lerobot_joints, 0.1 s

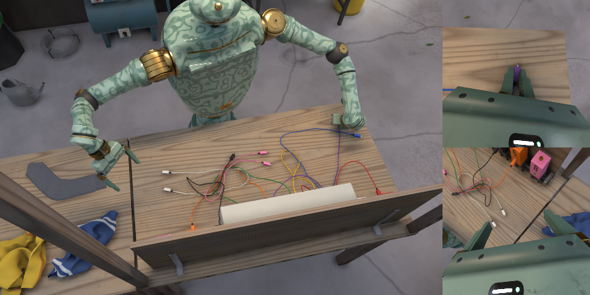R joints -28 60 60 117 130 -113 7, 340 -491 264, 42 30 -86, 58 -82 0, 110. L joints 61 56 -80 73 113 -123 -148, 378 488 16, -49 28 -82, 49 87 0, 13. Torso joints 346. Base. Camera 933 -394 1320, -45 21 -87, 44 90 -1
{"right_j1.pos": -28.4, "right_j2.pos": 60.5, "right_j3.pos": 60.4, "right_j4.pos": 116.5, "right_j5.pos": 130.4, "right_j6.pos": -113.1, "right_j7.pos": 7.0, "right_grip.pos": 100, "left_j1.pos": 60.8, "left_j2.pos": 55.8, "left_j3.pos": -80.0, "left_j4.pos": 72.6, "left_j5.pos": 112.7, "left_j6.pos": -123.3, "left_j7.pos": -147.7, "left_grip.pos": 12, "t1.pos": 346.0, "forward.pos": 0.0, "left.pos": 0.0, "turn_left.pos": 0.0}

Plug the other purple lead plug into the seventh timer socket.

{"right_j1.pos": -28.4, "right_j2.pos": 60.5, "right_j3.pos": 60.4, "right_j4.pos": 116.5, "right_j5.pos": 130.4, "right_j6.pos": -113.1, "right_j7.pos": 6.9, "right_grip.pos": 100, "left_j1.pos": 63.1, "left_j2.pos": 56.2, "left_j3.pos": -80.4, "left_j4.pos": 74.1, "left_j5.pos": 115.5, "left_j6.pos": -126.3, "left_j7.pos": -144.9, "left_grip.pos": 0, "t1.pos": 346.0, "forward.pos": 0.0, "left.pos": -0.1, "turn_left.pos": 0.0}
